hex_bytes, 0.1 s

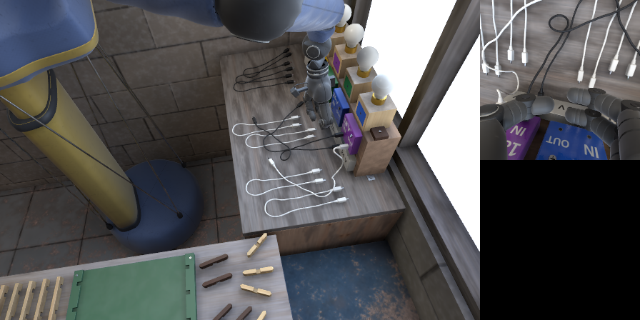R 181 785 702, 11 98 -15, -21 17 96, 15, tips 0 -19 158, 15 18 160, -15 18 160. Camera 1683, -8 81 58, 100 10 0

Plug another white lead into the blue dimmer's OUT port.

7EA8928A87F383A7D3E71800800800800800800800800800
